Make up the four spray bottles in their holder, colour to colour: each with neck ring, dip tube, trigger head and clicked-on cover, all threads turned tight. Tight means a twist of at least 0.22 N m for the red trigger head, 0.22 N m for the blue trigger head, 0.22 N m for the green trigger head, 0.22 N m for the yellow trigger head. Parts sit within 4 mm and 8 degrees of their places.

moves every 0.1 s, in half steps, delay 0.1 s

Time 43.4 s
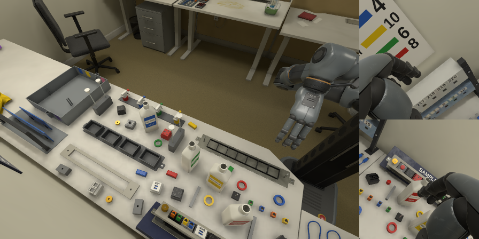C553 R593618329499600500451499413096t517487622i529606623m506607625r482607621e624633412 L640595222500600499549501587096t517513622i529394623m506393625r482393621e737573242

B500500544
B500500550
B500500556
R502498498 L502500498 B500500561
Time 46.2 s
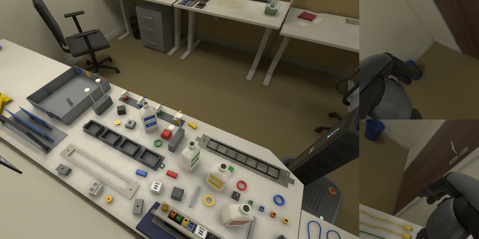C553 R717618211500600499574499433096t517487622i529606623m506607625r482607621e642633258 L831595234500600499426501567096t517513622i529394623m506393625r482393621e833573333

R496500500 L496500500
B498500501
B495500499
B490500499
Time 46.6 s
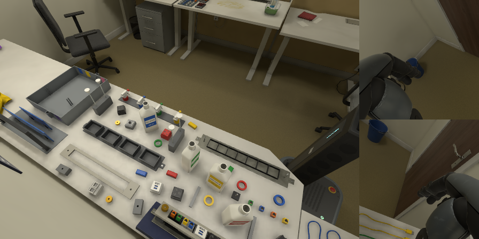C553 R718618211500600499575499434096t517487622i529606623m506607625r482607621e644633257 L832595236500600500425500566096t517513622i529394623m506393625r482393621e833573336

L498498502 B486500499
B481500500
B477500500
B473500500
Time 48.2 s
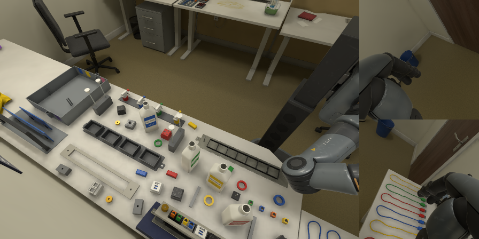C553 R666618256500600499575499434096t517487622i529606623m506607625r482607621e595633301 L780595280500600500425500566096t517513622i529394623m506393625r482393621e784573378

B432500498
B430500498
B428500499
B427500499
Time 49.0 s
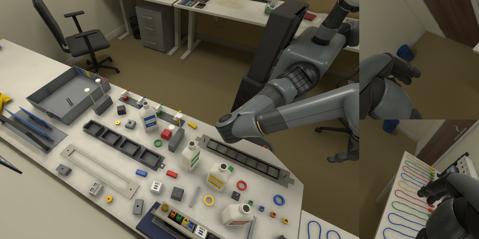C553 R618618299500600499574499433096t517487622i529606623m506607625r482607621e548633343 L732595321500600500426501567096t517513622i529394623m506393625r482393621e738573419

B425500499
B425500498
B426500498
B427501498
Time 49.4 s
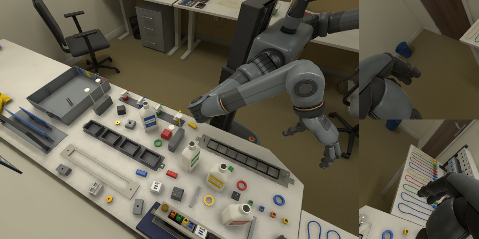C553 R594618321500600499574499433096t517487622i529606623m506607625r482607621e523633365 L708595343500600500426501567096t517513622i529394623m506393625r482393621e713573441

B428500499
B429500500
B431500500
B433500498
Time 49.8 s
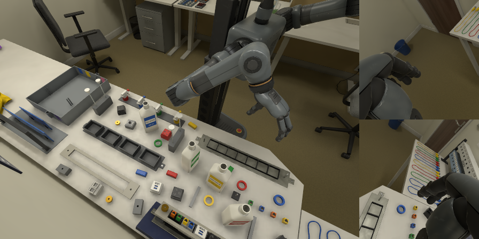C553 R570618342500600499574499432096t517487622i529606623m506607625r482607621e500633387 L684595364500600500426501568096t517513622i529394623m506393625r482393621e690573462

B435500499
B437500499
B440500499
B443500499
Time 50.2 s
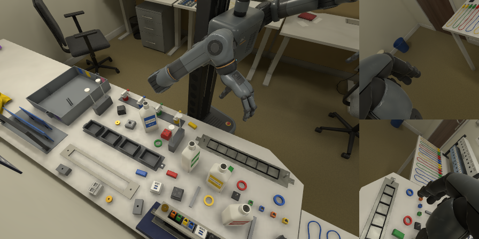C553 R549618361500600499573499432096t517487622i529606623m506607625r482607621e478633407 L663595383500600500426501568096t517513622i529394623m506393625r482393621e669573481

R502500500 B446500499
B449500499
B453500499
B456500499
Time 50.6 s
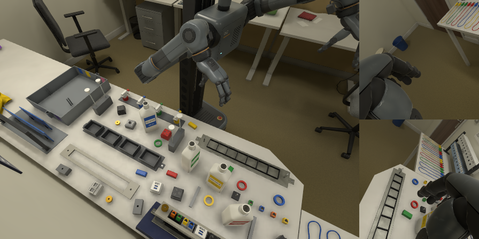C553 R531618377500600499573499432096t517487622i529606623m506607625r482607621e460633424 L646595399500600499427501568096t517513622i529394623m506393625r482393621e651573497

B460500499
B464500499
B468500499
B471500499
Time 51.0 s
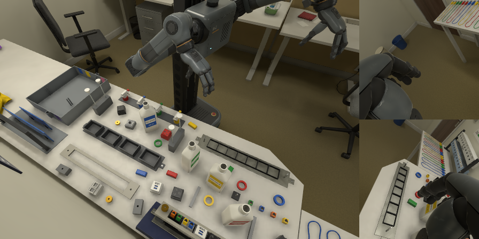C553 R519618389500600499573499432096t517487622i529606623m506607625r482607621e447633436 L633595410501600499427501568096t517513622i529394623m506393625r482393621e638573509

B475500500
B480500500
B485500500
B489500500
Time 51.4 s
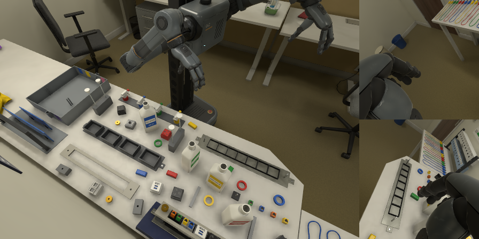C553 R511617396500600499573499431096t517487622i529606623m506607625r482607621e439633444 L625595417501600499427501568096t517513622i529394623m506393625r482393621e630573516

B493500500
hold
B502500495
B507500487
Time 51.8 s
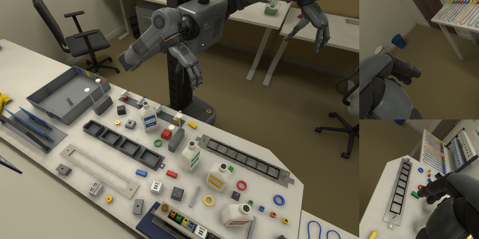C553 R509618398500600499573499431096t517487622i529606623m506607625r482607621e437633446 L624595419501600499427501568096t517513622i529394623m506393625r482393621e628573518

B511500476
L500502496 B515500466
R498502498 B519500458
B522499450
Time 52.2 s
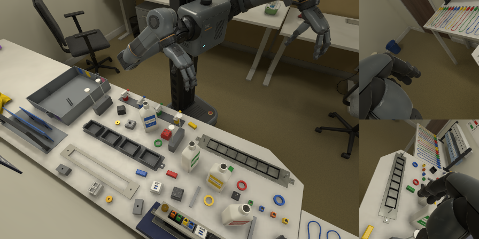C553 R503618396500600499567499426096t517487622i529606623m506607625r482607621e434633449 L618595407500600499433501574096t517513622i529394623m506393625r482393621e630573509

R498500500 L500500498 B525499443
L498500498 B528499437
B531498433
B533498426
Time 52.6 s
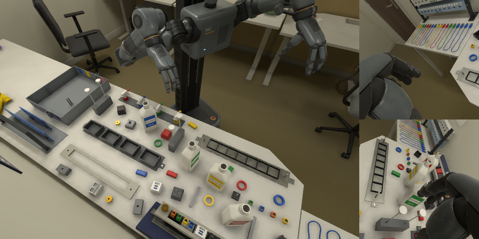C553 R486617393500600499553499415096t517487622i529606623m506607625r482607621e429634457 L602595384500600499446501584096t517513622i529394623m506393625r482393621e631573484

B535498422
L498500498 B536497420
R498500500 B537497418
B537497418
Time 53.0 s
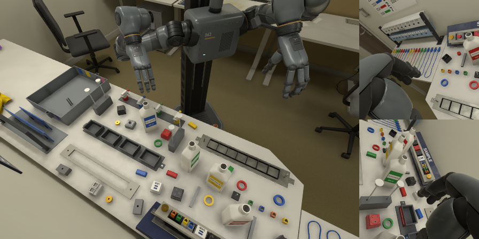C553 R464618394500600499532499405096t517487622i529606623m506607625r482607621e424634469 L575595358500600500468500595096t517513622i529394623m506393625r482393621e627573449

B537497420
B536497420
B535497423
B533497427
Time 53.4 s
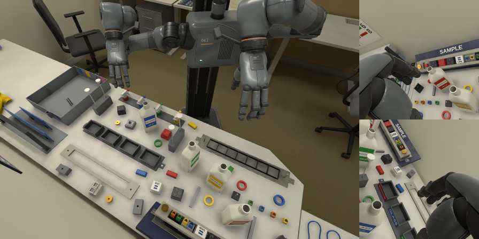C553 R442618400500600499508499400096t517487622i529606623m506607625r482607621e421634483 L541595338500600500492500600096t517513622i529394623m506393625r482393621e613573413

B531498433
B529498439
B526498445
B523498450
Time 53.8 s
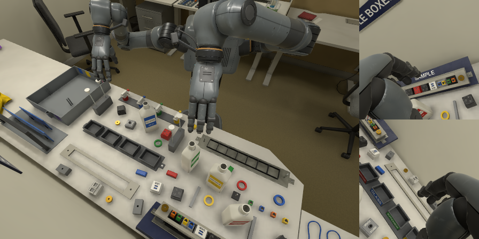C553 R426618409499600499487499401096t517487622i529606623m506607625r482607621e422634495 L509595329500600500512500599096t517513622i529394623m506393625r482393621e595573387

L502498502 B519499460
R502500500 B515499468
B511499476
L504500502 B507499483
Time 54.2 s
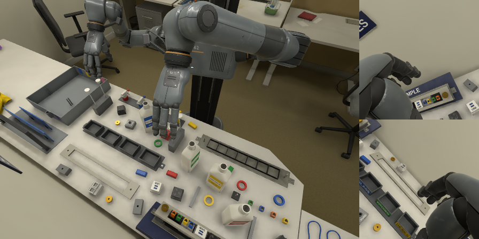C553 R417618416500600500476499403096t517487622i529606623m506607625r482607621e424634503 L491595326500600500524500597096t517513622i529394623m506393625r482393621e581573372

R502498500 L504500502
hold
hold
hold
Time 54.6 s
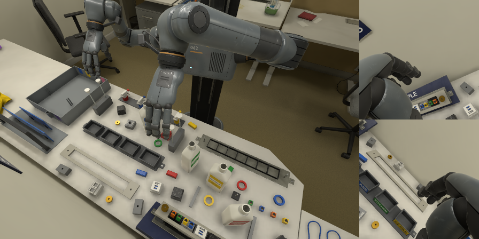C553 R416618417499600500474499403096t517487622i529606623m506607625r482607621e424633504 L488595326500600499526501597096t517513622i529394623m506393625r482393621e578573370

hold
hold
B500500500
Lr501507501
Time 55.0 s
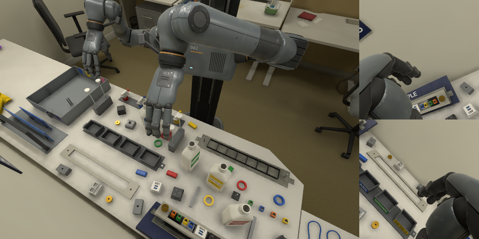C553 R416618417499600500474499403096t517487622i529606623m506607625r482607621e424633504 L488595326500600499526501597096t517513622i529394623m506393625r482393621e578573370

Lr503532498
Lr505561475
Lr504556450
Lr502531454
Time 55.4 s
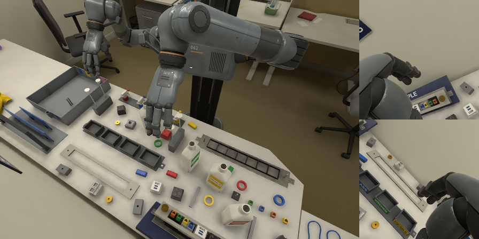C553 R416618417499600500474499403096t517487622i529606623m506607625r482607621e424633504 L488595326500600499526501597096t517513622i529394623m506393625r486444608e578573370

Lr500507474
Lr500502492
Lr500500495
L506504496t500495501i500504501m500505500r500499496
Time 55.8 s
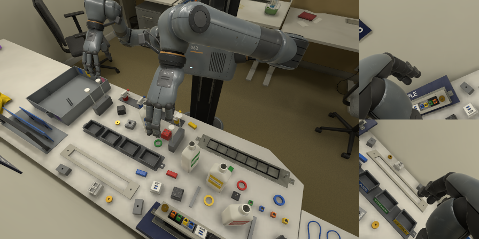C553 R416618417499600499474499403096t517487622i529606623m506607625r482607621e424633504 L488595326500600499526501597096t517513622i529394623m506393625r487461570e578573370

L519510485500498500500t500490502i499510501m500511500
L535520474500496500500t500486502i499511501m500512500
L548528463500494500500t500488501i499512500m500512500
L556534457500494500500i499511500m500512500
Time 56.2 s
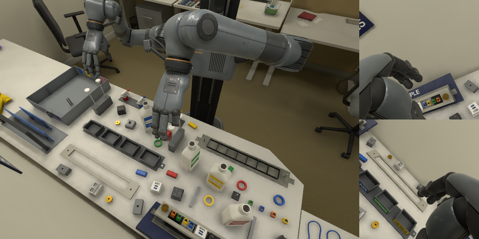C553 R416618417499600499474499403096t517487622i529606623m506607625r482607621e424633504 L493598322500600499524501597081t517502624i528405625m506404625r487460567e582574369

L559538453500494500500i499511500m500512500
L561540450500494500500t500497498i499511500m500512500
L563540450500492500500t500492499i499511500m500512500
L563540450500492500500t500490500i500505500m500505500
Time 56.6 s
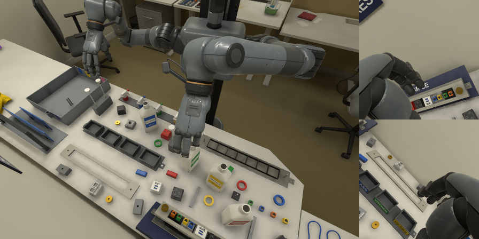C553 R416618417499600499474499403096t517487622i529606623m506607625r482607621e424633504 L506607312500600499519501598059t517495624i527419625m506419625r487460567e592579366

L563540450500494500500t500488500i500505500m500505500
L563538448500494500500t500496500
L563540450502492500500t501482497i499512498m500511497r500500498
L563540450500492500500t500498500i500501500m500501500r500500499
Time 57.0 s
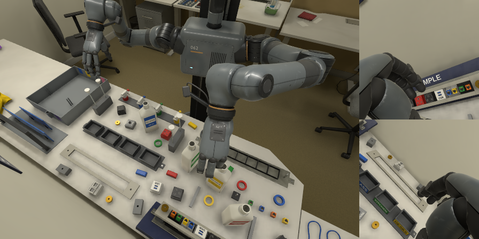C553 R416618417499600499474499403096t517487622i529606623m506607625r482607621e424633504 L520615301500600500514500599041t517484624i526426625m506426625r487460567e601584366

L563540450500492500500t500493499i500503499m500502499
L563538450500494500500t499504501i500495501m500495501r500500501
L563540450500494500500m500497501
L563540450500492500500
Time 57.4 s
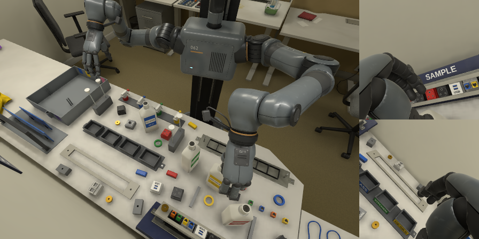C553 R416618417499600499474499403096t517487622i529606623m506607625r482607621e424633504 L534624290500600500509500600034t517478623i526428624m506428624r487460566e608588366

L563538450500492500500
L561536452500494500500
L557536455500494500500
L548532461500494500500
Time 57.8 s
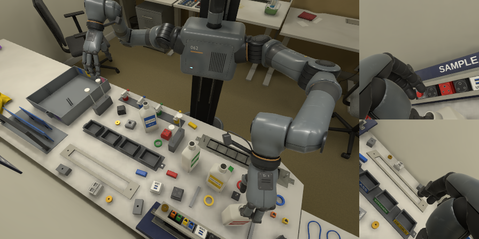C553 R416618417499600499474499403096t517487622i529606623m506607625r482607621e424633504 L548633279500600501503499600037t517480624i526426625m506426625r487460567e612593366

L536524470498496500500
L523514481498498500500
L512506491500498500500
hold
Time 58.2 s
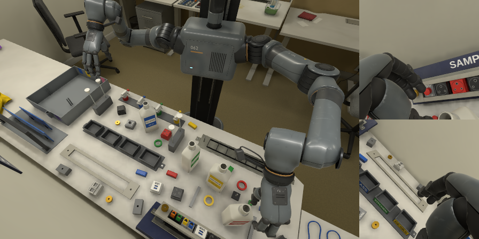C553 R416618417499600499474499403096t517487622i529606623m506607625r482607621e424633504 L555637273500600500501500600037t517480624i526426625m506426625r487460567e614596366

hold
hold
hold
L495500512
L489502523
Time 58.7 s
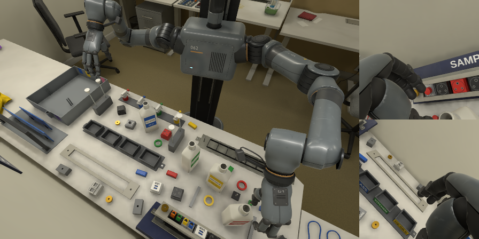C553 R416618417499600500474499403096t517487622i529606623m506607625r482607621e424633504 L555637273500600500500500600037t517480624i526426625m506426625r487460567e613596366

L487502525
L489500521
L493500512
hold
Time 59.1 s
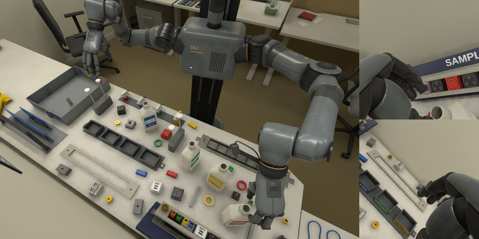C553 R416618417499600499474499403096t517487622i529606623m506607625r482607621e424633504 L553638278500600500500500600037t517480624i526426625m506426625r487460567e615595366

hold
hold
L500514498
L500532498
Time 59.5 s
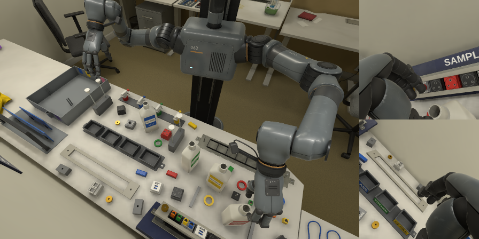C553 R416618417499600500474499403096t517487622i529606623m506607625r482607621e424633504 L552638279500600500500500600037t517480624i526426625m506426625r487460567e616595367

L502546498
L502548498
L500542500
L500532500
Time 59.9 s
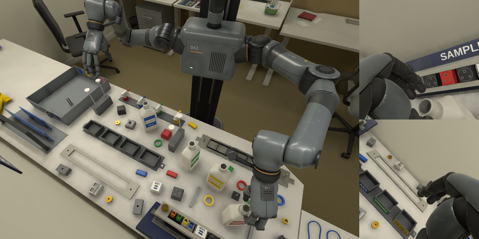C553 R416618417499600500474499403096t517487622i529606623m506607625r482607621e424633504 L553647278500600500501500600037t517480624i526426625m506426625r487460567e616598366

L500518500
L500506500
hold
hold
L500502500t500497500i500504500m500503500
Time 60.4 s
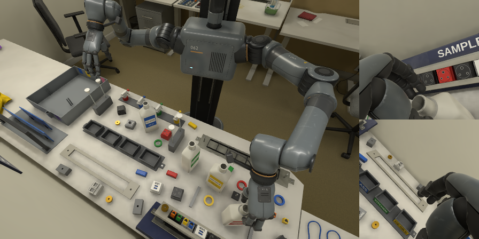C553 R416618417499600499474499403096t517487622i529606623m506607625r482607621e424633504 L553651278500600500501500600037t517480624i526426625m506426625r487460567e616600366

L500504500t500495500i499506500m500505500
L500506500t500495500i499506500m500505500
Lt500495500i499506500m500505500
L502502500t500496500i499506500m500505500
